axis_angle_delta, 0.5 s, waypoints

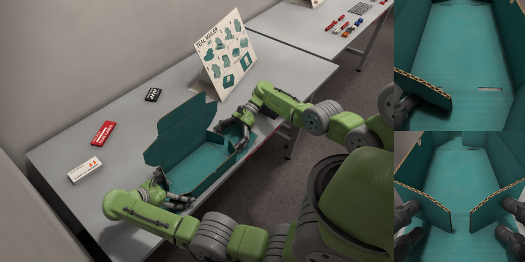R 535 -142 37, 2 88 -47, 100 -2 0, 93, tips 18 -52 146, 18 57 146, -18 52 146, -18 -52 146. L 545 142 28, 0 -81 -59, -100 2 -3, 126, tips 19 89 138, 18 -87 141, -18 -59 147, -18 78 144. Base. Camera 103 462 893, 48 -48 -73, -73 -68 -2

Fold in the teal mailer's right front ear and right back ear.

right position: 0.2 3.2 0.0; rotation: -1.00 0.00 -0.05 2.9; gripper: 6.2; thumb: 0.0 1.2 0.0; index: 0.0 -2.0 0.0; middle: 0.0 -1.6 0.0; ring: 0.0 1.6 0.0
left position: -0.3 -0.3 -1.2; rotation: -0.36 0.89 -0.27 1.7; thumb: 0.0 0.0 -0.1; index: 0.0 0.3 0.2; middle: 0.0 0.2 0.1; ring: 0.0 -0.7 0.3
base: 0.0 0.0 0.0
